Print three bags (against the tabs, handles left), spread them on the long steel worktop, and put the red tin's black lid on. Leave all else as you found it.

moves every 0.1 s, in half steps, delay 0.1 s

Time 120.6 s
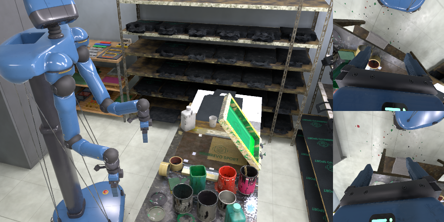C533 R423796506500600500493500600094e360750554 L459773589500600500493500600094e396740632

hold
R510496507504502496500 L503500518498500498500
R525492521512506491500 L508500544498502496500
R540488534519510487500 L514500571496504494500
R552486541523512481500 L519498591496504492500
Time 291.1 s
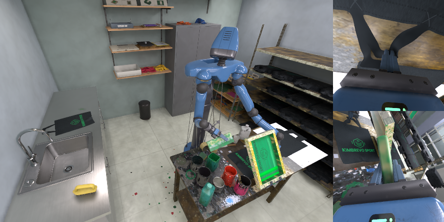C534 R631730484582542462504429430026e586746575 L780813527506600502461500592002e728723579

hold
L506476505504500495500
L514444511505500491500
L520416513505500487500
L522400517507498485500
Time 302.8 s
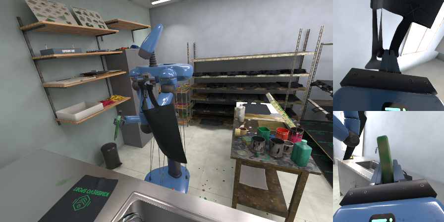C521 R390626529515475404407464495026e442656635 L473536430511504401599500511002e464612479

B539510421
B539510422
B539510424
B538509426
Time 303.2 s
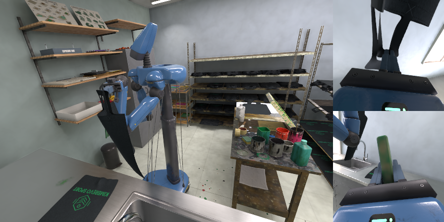C521 R366626538492475403408464517026e442656628 L422536421487504401599500487002e425612471

B536509427
B535509429
B533509433
B532508437
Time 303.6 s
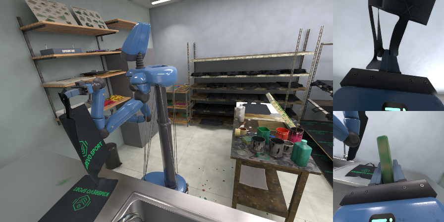C521 R346626551470475408415464537026e441656621 L375536424465504406594500465002e388612472

B530508440
B528508444
L502498502 B525507449
B523507454
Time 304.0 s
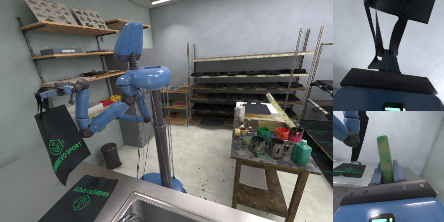C521 R332626564454475415423464552026e438656616 L338536435449504414586500449002e359612479

B521506458
B518505464
B515504470
B512504475
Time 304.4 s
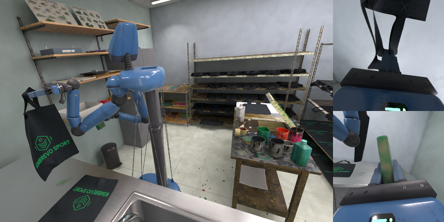C521 R324626575444475421430464561026e436656613 L314536445439504421579500439002e339612488

B509503481
B506502488
B503501494
hold
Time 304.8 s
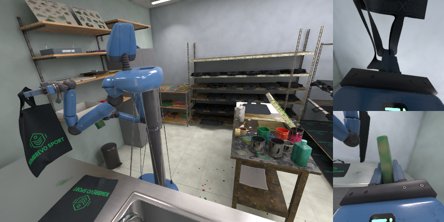C521 R322626579440475424433464565026e435656612 L305536451435504424576500435002e331612493

hold
hold
hold
hold
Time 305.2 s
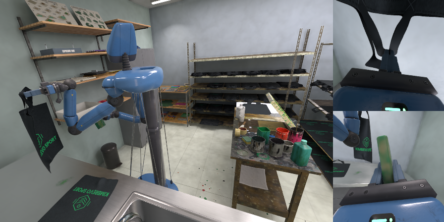C521 R322626579440475424433464565026e435656612 L305536451435504425576500434002e330612493

hold
hold
hold
hold
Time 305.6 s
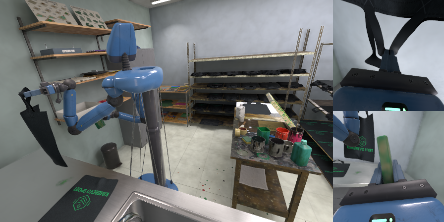C521 R322626579440475424433464565026e435656612 L305536451435504425576500434002e330612493

hold
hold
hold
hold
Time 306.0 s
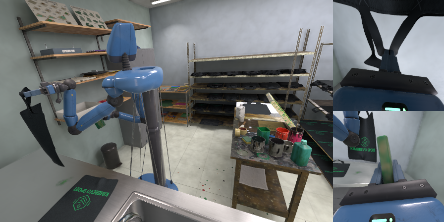C521 R322626579440475424433464565026e435656612 L305536451435504425576500434002e330612493

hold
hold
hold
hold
